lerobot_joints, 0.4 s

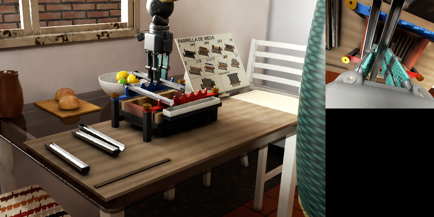R joints 138 13 12 99 -28 -41 27, 786 -224 217, 4 -1 -100, -10 -99 0, 22. Torso joints 626. Base. Camera -76 756 515, 62 -73 -30, -76 -65 2
{"j1.pos": 137.7, "j2.pos": 12.6, "j3.pos": 11.9, "j4.pos": 98.9, "j5.pos": -27.7, "j6.pos": -41.0, "j7.pos": 27.1, "grip.pos": 19, "t1.pos": 626.1, "forward.pos": 0.0, "left.pos": 0.0, "turn_left.pos": 0.0}

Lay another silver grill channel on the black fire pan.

{"j1.pos": 137.4, "j2.pos": 12.0, "j3.pos": 11.7, "j4.pos": 98.3, "j5.pos": -27.1, "j6.pos": -41.1, "j7.pos": 28.1, "grip.pos": 0, "t1.pos": 626.2, "forward.pos": 0.0, "left.pos": 0.0, "turn_left.pos": 0.0}
